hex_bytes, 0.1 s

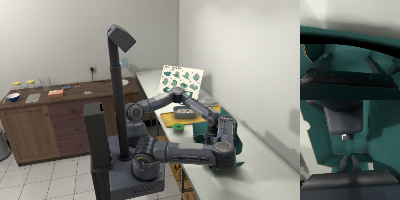R 380 863 1050, 1 100 0, 98 -1 21, 14. L 353 920 1179, 1 100 0, 22 0 -98, 110. Base. Camera 935, -2 43 90, 100 4 0

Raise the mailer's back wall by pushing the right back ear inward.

7EF8627B0800800800DE280080080080080080000A800800800
